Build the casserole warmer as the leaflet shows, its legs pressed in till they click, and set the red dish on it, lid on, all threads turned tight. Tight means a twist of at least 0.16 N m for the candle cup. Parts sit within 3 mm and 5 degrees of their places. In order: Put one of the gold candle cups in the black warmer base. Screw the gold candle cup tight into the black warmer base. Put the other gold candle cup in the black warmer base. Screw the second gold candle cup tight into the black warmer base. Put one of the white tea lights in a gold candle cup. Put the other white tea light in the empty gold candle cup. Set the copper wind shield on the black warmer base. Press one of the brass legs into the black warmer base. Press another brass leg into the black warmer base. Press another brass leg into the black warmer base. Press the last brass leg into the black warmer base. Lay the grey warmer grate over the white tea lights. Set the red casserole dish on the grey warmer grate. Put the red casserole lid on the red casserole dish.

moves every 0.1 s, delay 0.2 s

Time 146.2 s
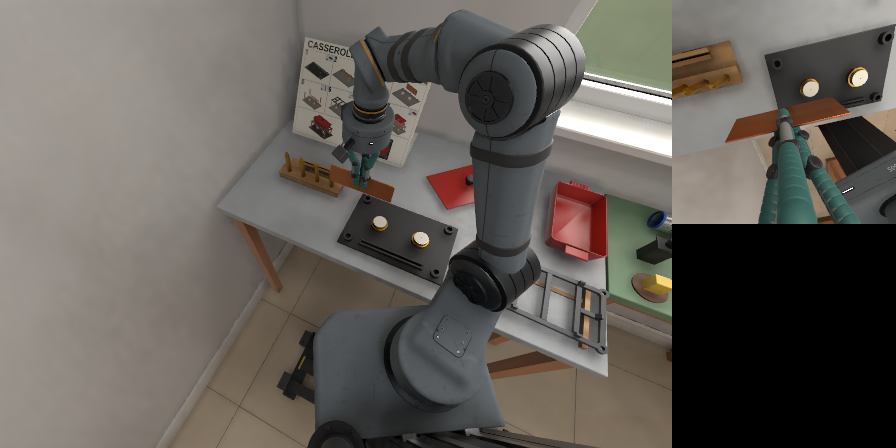C558 R517640362499600500600501509008e550543315 E496558

R525527461
R524529464
R521526469498501500500
R517521475
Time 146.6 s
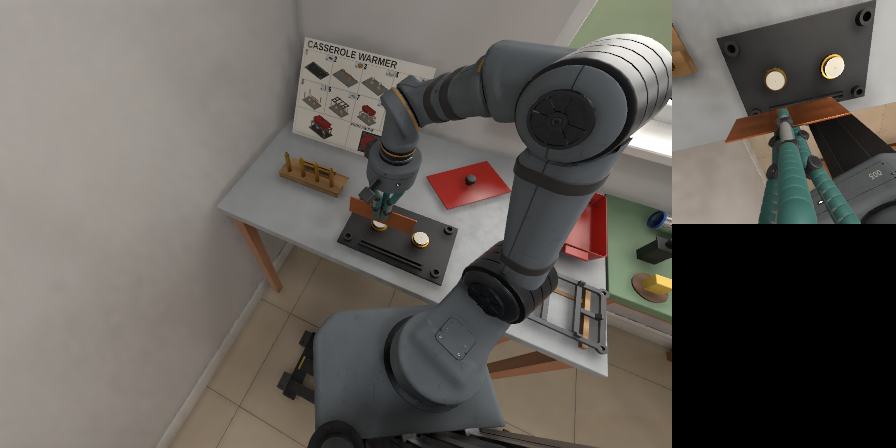C558 R527649347499600500600501509008e556542307 E496558

R510515484
R505510492
R502506497
R501503499
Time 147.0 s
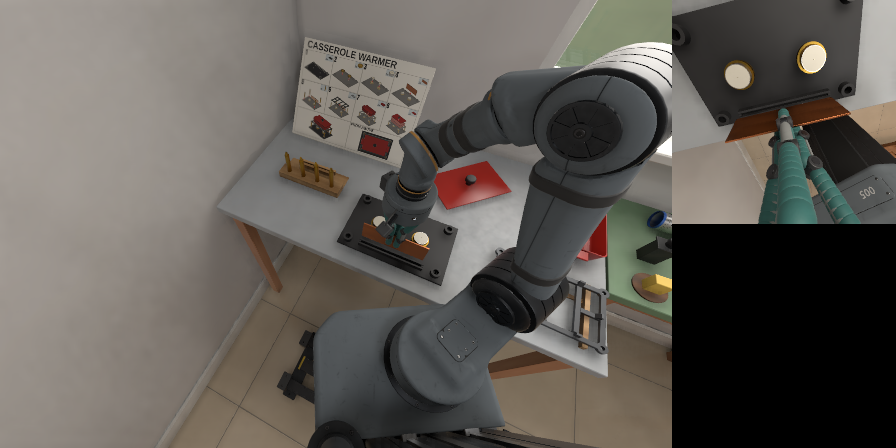C558 R535659336499600498600501508008e559542305 E496558

hold
hold
hold
R498504500
R497508500
